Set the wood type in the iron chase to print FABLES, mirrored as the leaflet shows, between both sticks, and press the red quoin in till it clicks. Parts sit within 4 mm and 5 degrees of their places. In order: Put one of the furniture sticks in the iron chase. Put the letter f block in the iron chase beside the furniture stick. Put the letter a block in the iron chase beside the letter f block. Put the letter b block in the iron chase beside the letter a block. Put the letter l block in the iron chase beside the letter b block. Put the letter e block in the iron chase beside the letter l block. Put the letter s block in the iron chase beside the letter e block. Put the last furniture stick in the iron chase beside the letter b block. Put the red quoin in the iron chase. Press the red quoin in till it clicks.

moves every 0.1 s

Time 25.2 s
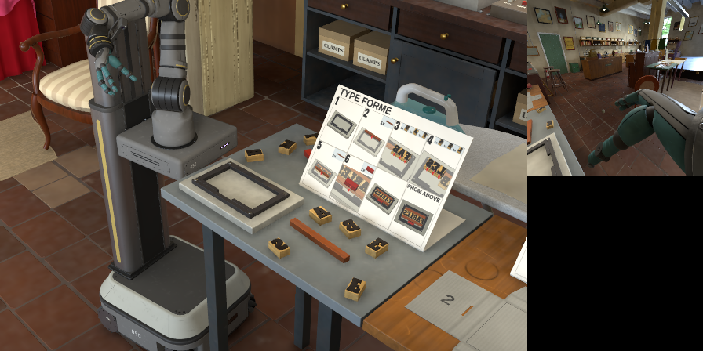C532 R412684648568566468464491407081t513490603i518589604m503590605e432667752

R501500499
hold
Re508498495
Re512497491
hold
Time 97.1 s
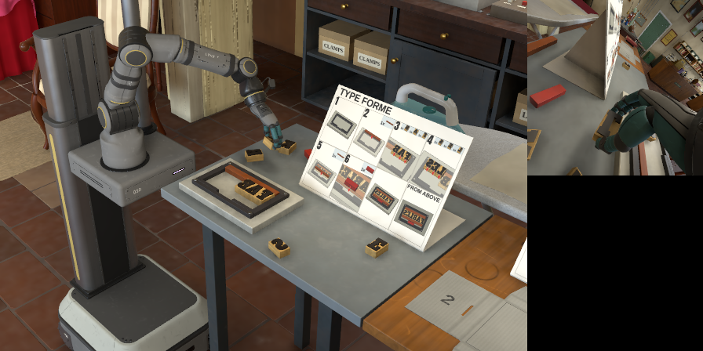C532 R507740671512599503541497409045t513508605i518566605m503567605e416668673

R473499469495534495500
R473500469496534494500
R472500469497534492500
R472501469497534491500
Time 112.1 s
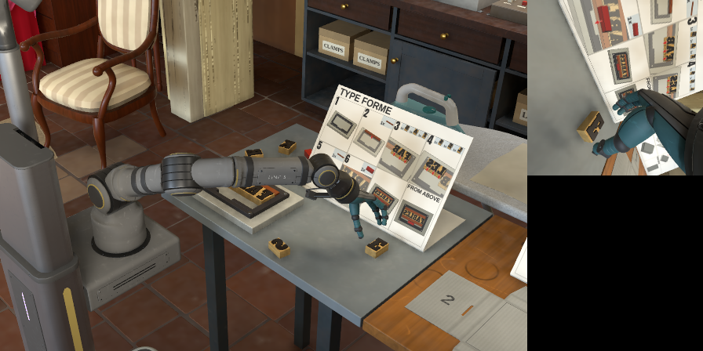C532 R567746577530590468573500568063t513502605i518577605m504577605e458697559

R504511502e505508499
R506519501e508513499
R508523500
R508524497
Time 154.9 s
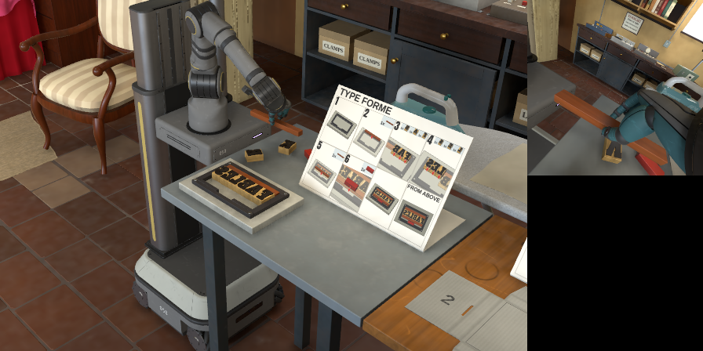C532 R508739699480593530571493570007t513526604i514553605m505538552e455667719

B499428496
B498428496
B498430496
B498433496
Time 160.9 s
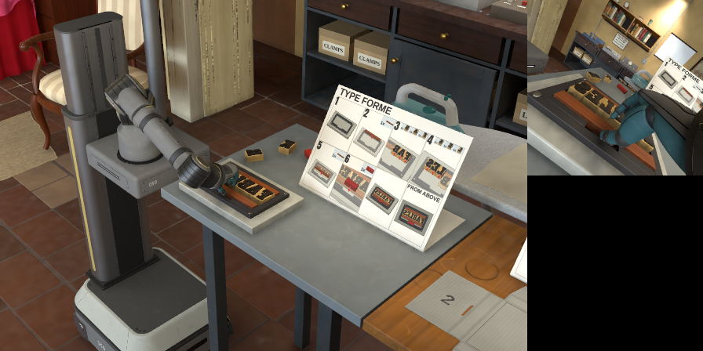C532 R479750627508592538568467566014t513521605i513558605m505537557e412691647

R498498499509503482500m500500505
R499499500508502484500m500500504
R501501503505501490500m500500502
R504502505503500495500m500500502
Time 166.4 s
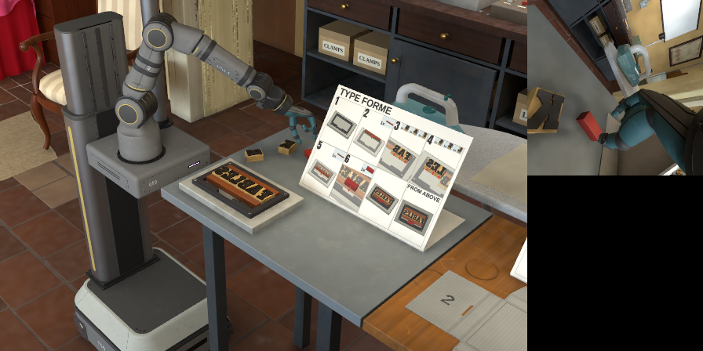C532 R534745686523592470592488536021t513516604i513563605m505536562e431667695

R503510499
R505518497
R507523496501500499500
R507524495
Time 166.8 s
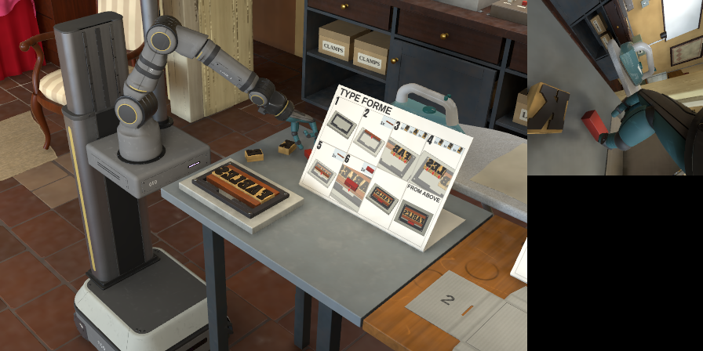C532 R535751685524592470592488536021t513516604i513563605m505536562e434668693

R506521495
R504515496
R502509497
R500504498
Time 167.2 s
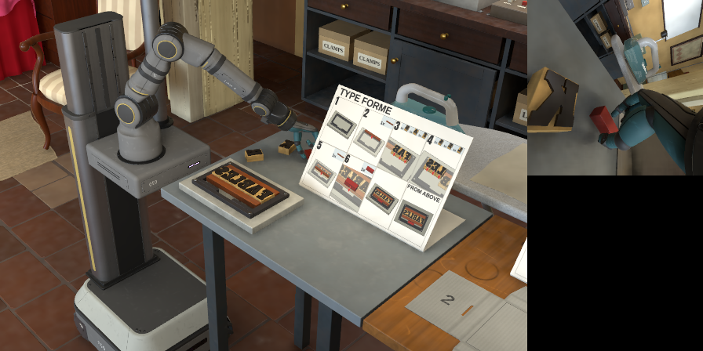C532 R537757684524593471592487536022t513516604i513563605m505536562e438671689

hold
hold
hold
Rt500505500i499495500
hold
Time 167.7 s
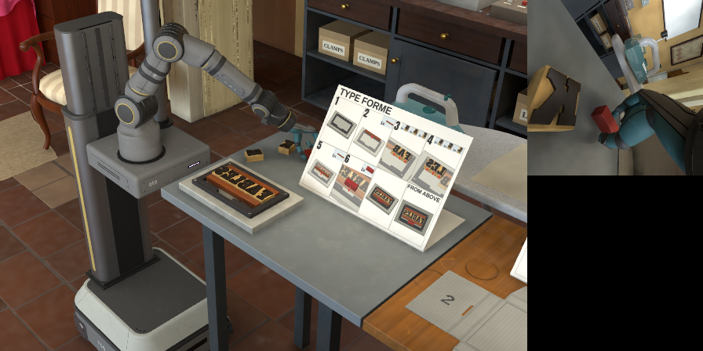C532 R537758684524593471592487536018t513518604i513561605m505536562e438671688

Rt500505500i500495500
Rt500504500i500495500
Rt500504500i500495500
Rt500504500i500495500
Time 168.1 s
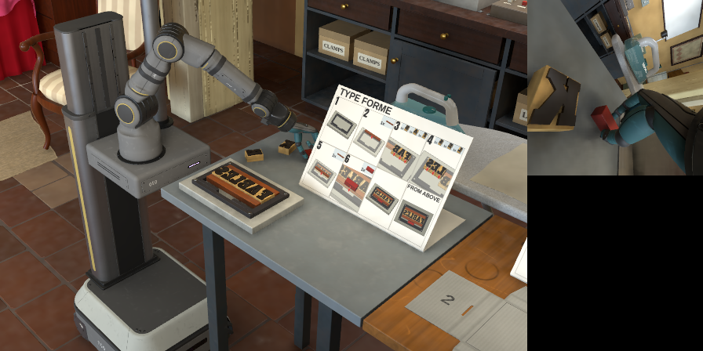C532 R537758684524593471592487536011t513523604i513556606m505536562e438671688

Rt500504500i500499500
Rt500501499i501496499
Rt500506498i501491497m500500499
Rt501511497i502486496m500500497
R500497499t501513497i502487496
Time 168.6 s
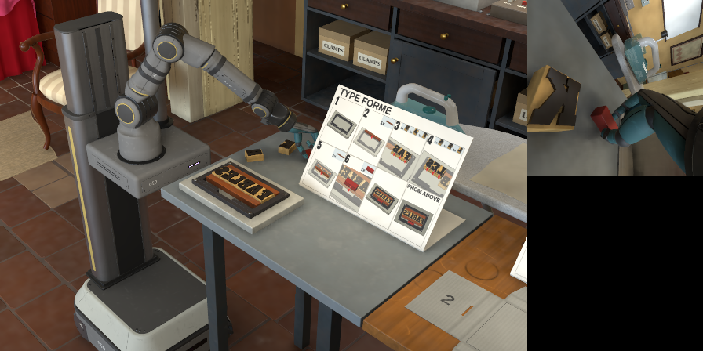C532 R537758684524593471592487536009t513523604i513553605m505536561e438671688

R499492499t501513496m500500497
R497485497i502488496m500500497
R493477493500499500500t501513496
R486471486500497500500m500500497
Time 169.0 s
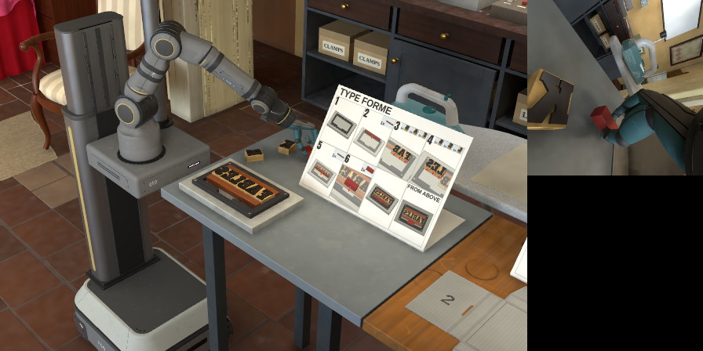C532 R536753683524593471592487536008t513524604i513553605m505537557e436670689

R478467478500495500500
R469469470500494500500
R463475464500493501500m500500498
R459483460500492501500
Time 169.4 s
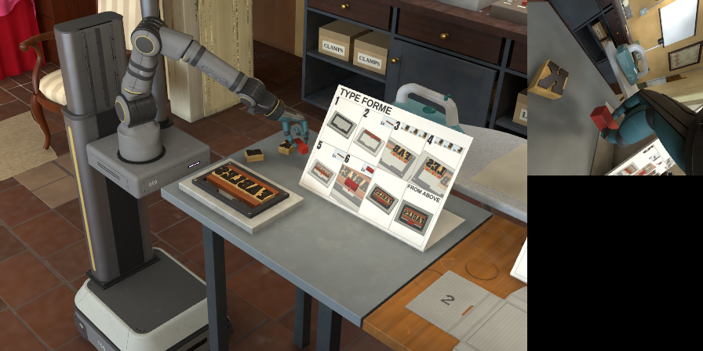C532 R527742673526592472590488542008t513524604i513553605m505537555e423666685

R456490457500492501500
R455495456501491500500m500501499
R454498456501491500500e477498495
R454499456501491500500
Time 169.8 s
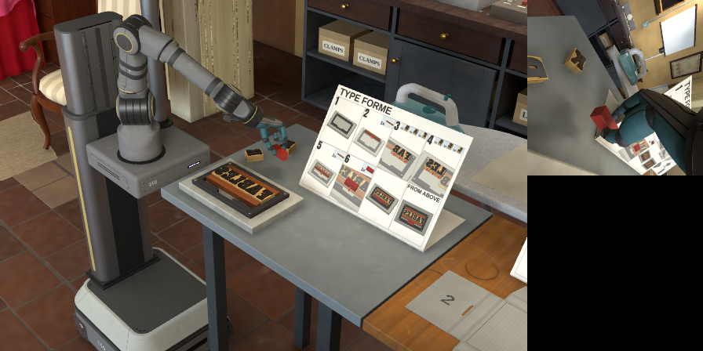C532 R511740658529593475585488552009t513524604i513553605m505537553e413664684

R454499455500491500500
R454500455500491500500
R454501455500491500500
R455502456500492500500
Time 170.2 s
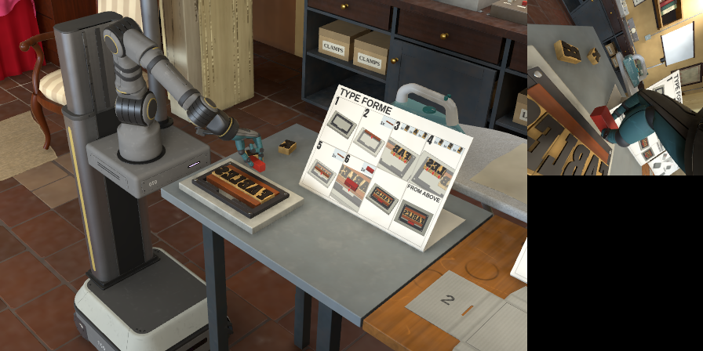C532 R494740642532592479578487561009t513524604i513553605m505538553e407665680

R456504458500492500500
R461506462500493501500
R468509469500494501500
R478510479499496500500
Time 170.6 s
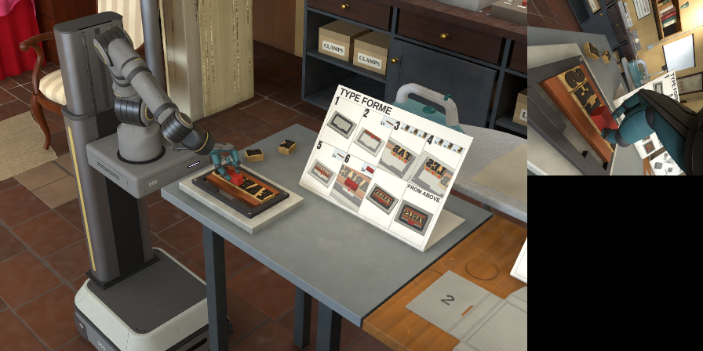C532 R480742629533592482572488568009t513524604i513553605m505538553e402669672

R488509488
R495506494500499500500
Rt502513496
hold
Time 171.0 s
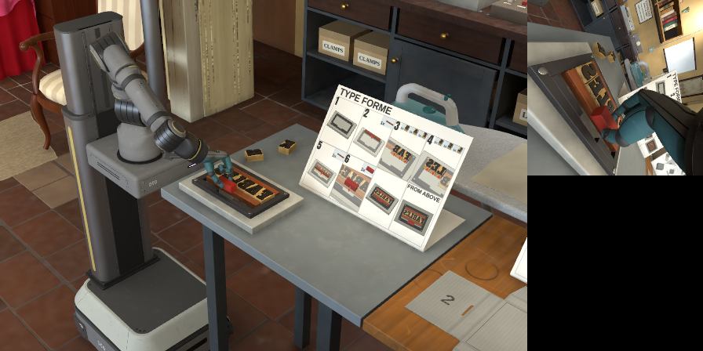C532 R477745626534592482571487569009t513524604i513553605m505538553e400671669

R500500500
hold
hold
R500502500498499498500
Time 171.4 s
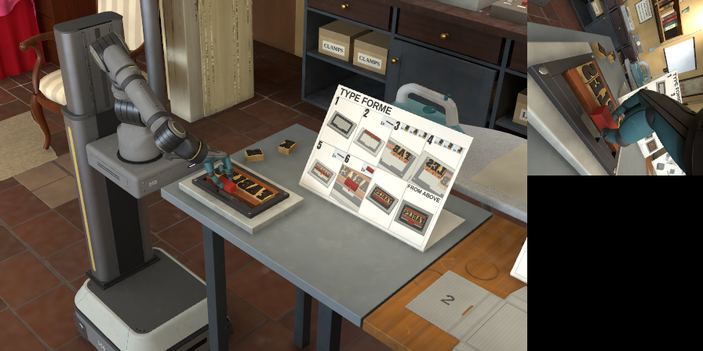C532 R477745626534592482571488569009t514524604i513553605m505538553e400671669

R500504501496498496500
R500506501495498495500
R499506501496499496500
R500508501497500497500
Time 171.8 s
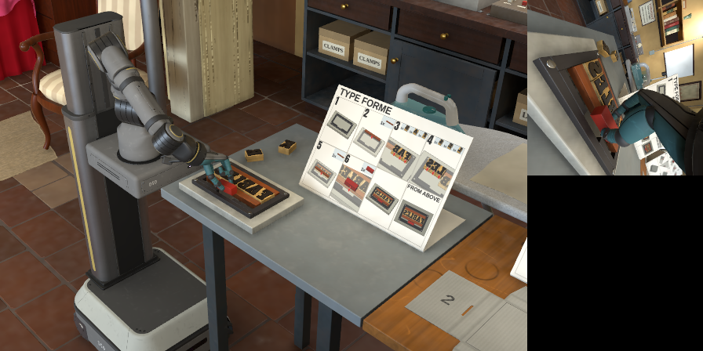C532 R477747626539589478569488571009t514524604i513553605m505538553e399671669

R499509501
R499507501
R498503502
hold
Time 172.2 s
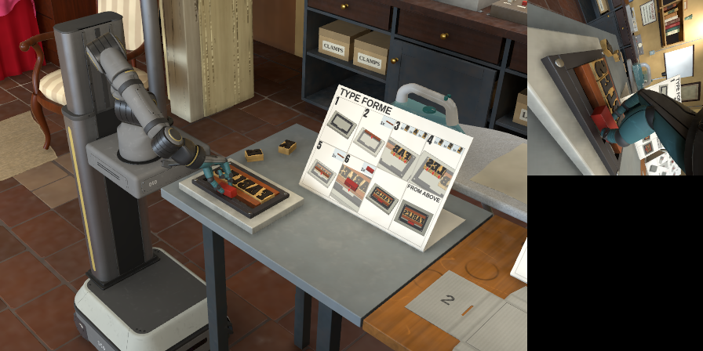C532 R477749626540589477569488572009t514524604i513553605m505538553e398671668

R499500501
R500501500502500502500
R500502499504500504500
R501502498505500505500
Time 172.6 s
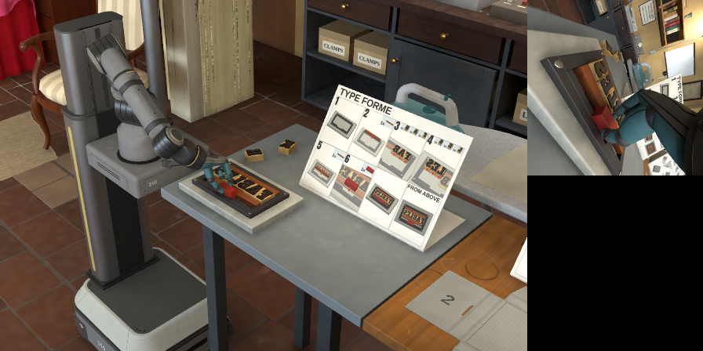C532 R477750626537590479569488571009t513524604i513553605m505538553e399671668

R501502498505500505500
hold
hold
hold
R500500500501500501500t501510497i501491497
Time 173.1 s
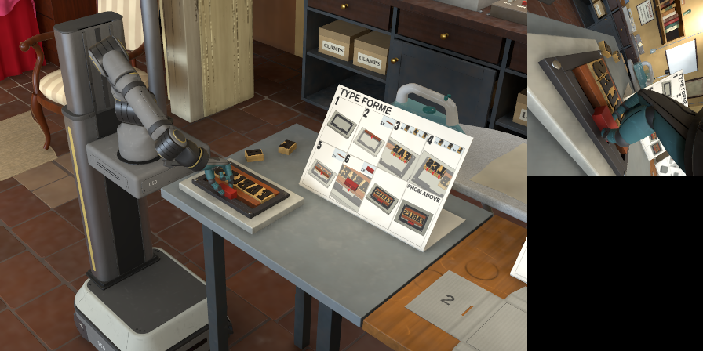C532 R477750626534592483570488571009t513524604i513553605m505538553e400672666

R500499500502499502500t500503499i500497499
R500498500502499502500t500499500i500501500
R500496500502500502500t500499500
R500492500502500501500t500498500i500502500
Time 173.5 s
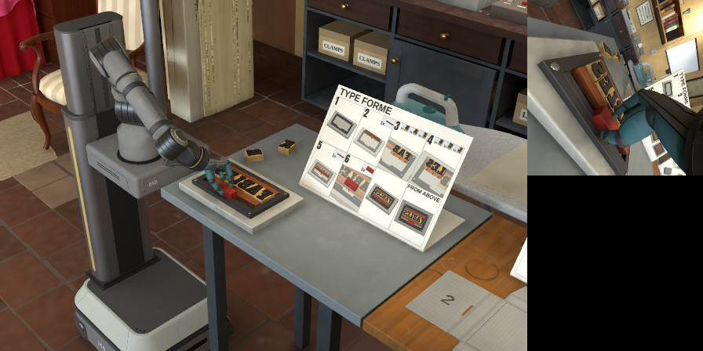C532 R477750626532593485570488571012t513522604i513555605m505538553e401673665

R501489500503500501500t500498500i500502500
R503489501508499500500t500497500i500504500
R506492503513499499500i500504500m500499504
R507495504518498498500m500500505
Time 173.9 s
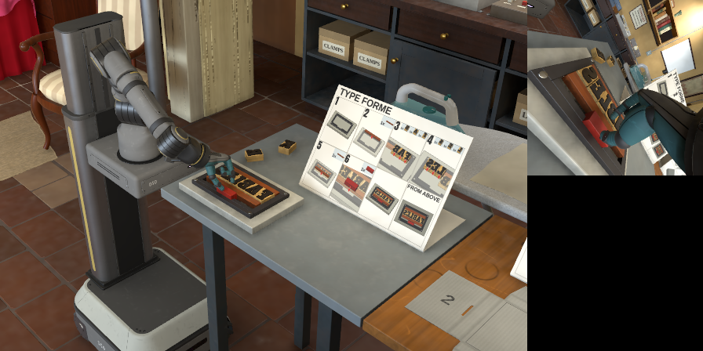C532 R478746627532595493569482570016t513520604i513559605m505537554e401674664

R508497505519498498500m500500505
R506501503515499498500t500499500i500501500m500500505
R504505502509499499500m500500504
R501507501m500500503
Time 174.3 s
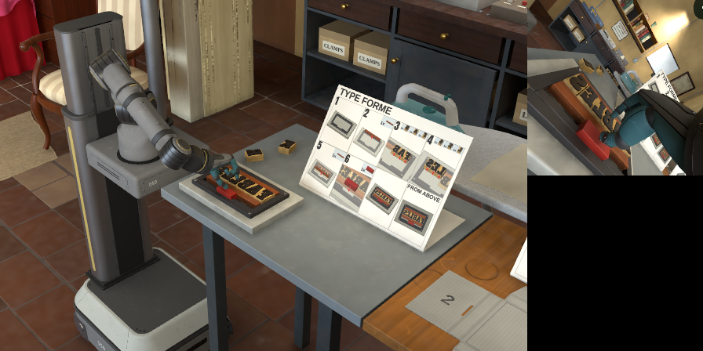C532 R480747629534593512567467566017t513519604i513560605m505537560e402679657

R500507500
R500509500m500500501
R501511500t501498501
R502512501
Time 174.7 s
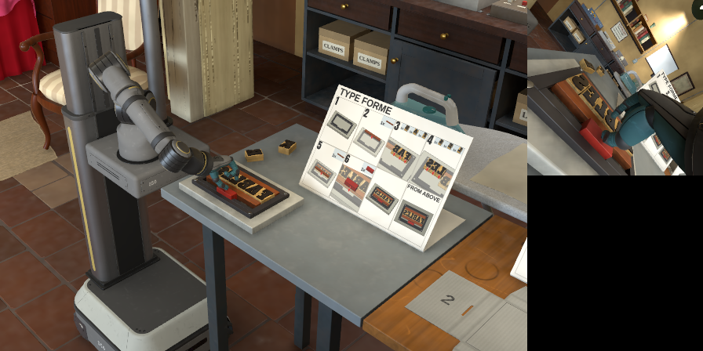C532 R480747629534593512567467566014t511522603i513561605m505537562e402680657

R502513501t502495502
R503512501t503493502
R503512501501500499500t503491503
Rt504489503
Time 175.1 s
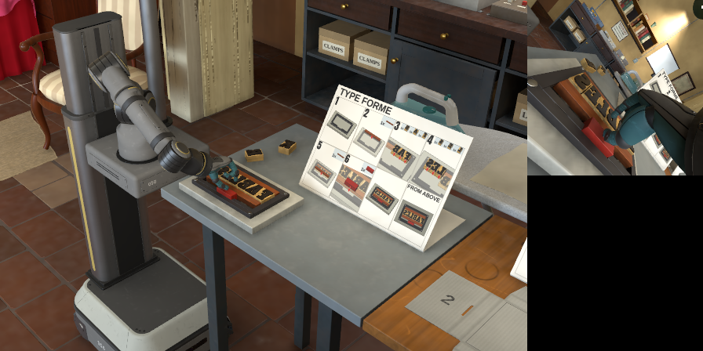C532 R479748629534593512567467566012t511525602i513561605m505537562e402680656

Rt504487503
Rt505486503
R504510502t506481503i500503500
R504502502t506473502i500508500
R504493502t507465500i500513500
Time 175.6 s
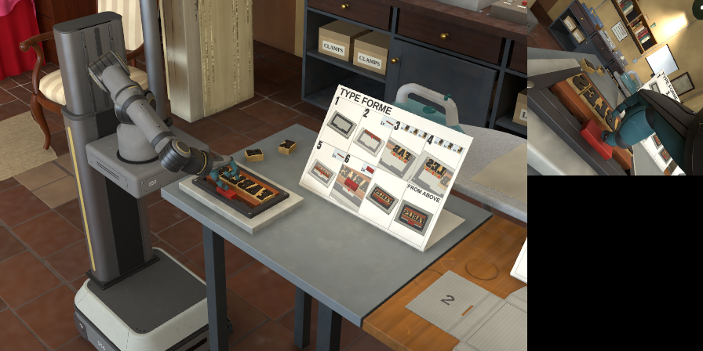C532 R480747629534593512567467566020t512519604i513566605m505537562e402680657

R502488500t507460496i500514500
R499484499t507463494
R497476501t501485496
R494467506t496509502
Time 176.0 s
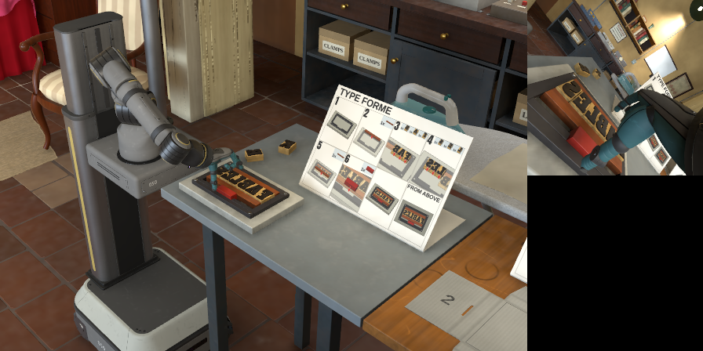C532 R480740630534593513567466566061t518484601i513577605m505537562e402677659

R489461510t495517504
R486460514t496514503
R484461516t498508501
R484463516
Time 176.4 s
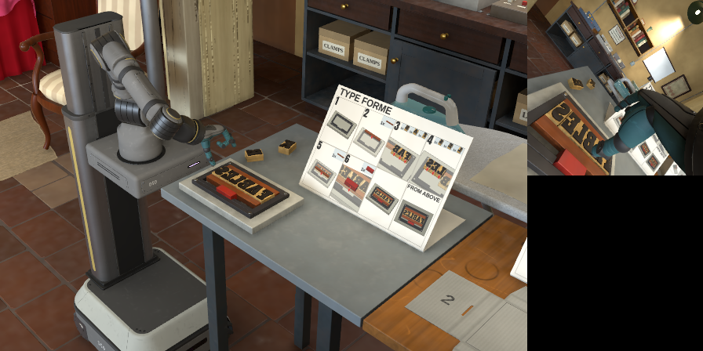C532 R474726635534593512567466566045t513500605i513578605m505537562e401670670

R487470513
R491479509
R495489504
hold
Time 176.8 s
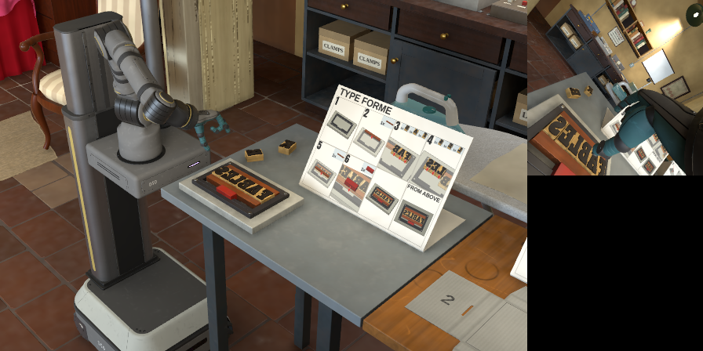C532 R471718638534593513567466566044t513501605i513578605m505537562e402666678

R500499500
hold
hold
hold
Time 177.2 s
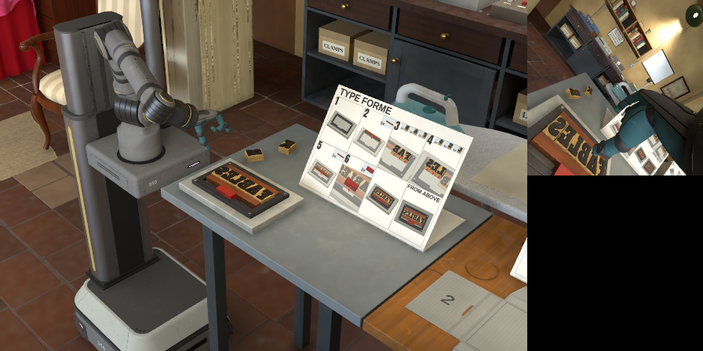C532 R471718638534593513567466566044t513501605i513578605m505537562e402666678

hold
hold
hold
hold
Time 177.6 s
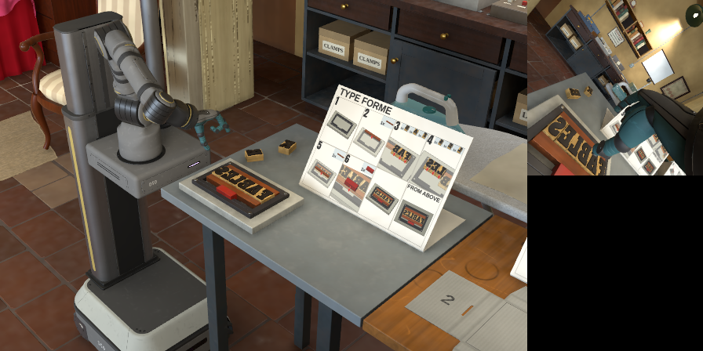C532 R471718638534593513567466566044t513501605i513578605m505537562e402666678

done
